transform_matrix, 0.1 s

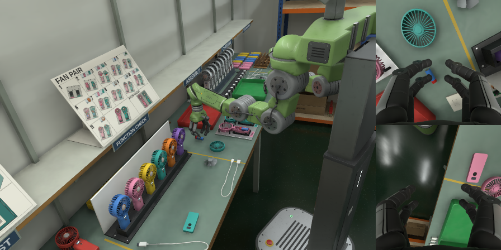R 487 -431 119, 0 0 -100, 81 59 0, 90, tips 19 -53 147, 18 54 146, -18 53 146, -18 -53 147. L 577 182 72, -5 3 -100, 19 98 2, 26, tips 19 21 146, 18 -21 146, -18 -21 146, -18 21 147. Base. Camera -360 1070 913, 65 -56 -51, -69 -71 -10
right matrix: -0.585 0.811 -0.004 0.487 0.811 0.585 -0.001 -0.431 0.001 -0.003 -1.000 0.119; gripper: 0.090; thumb: 0.019 -0.053 0.147; index: 0.018 0.054 0.146; middle: -0.018 0.053 0.146; ring: -0.018 -0.053 0.147
left matrix: -0.980 0.192 -0.052 0.577 0.191 0.981 0.026 0.182 0.056 0.015 -0.998 0.072; gripper: 0.026; thumb: 0.019 0.021 0.146; index: 0.018 -0.021 0.146; middle: -0.018 -0.021 0.146; ring: -0.018 0.021 0.147
base: 0.000 0.000 0.000

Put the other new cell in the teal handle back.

right matrix: -0.585 0.811 -0.003 0.487 0.811 0.585 -0.001 -0.431 0.002 -0.003 -1.000 0.118; gripper: 0.091; thumb: 0.018 -0.054 0.147; middle: -0.018 0.053 0.147; ring: -0.018 -0.053 0.146
left matrix: -0.967 -0.125 0.223 0.617 -0.121 0.992 0.033 0.159 -0.225 0.005 -0.974 0.068; thumb: 0.019 0.021 0.147; ring: -0.018 0.022 0.146
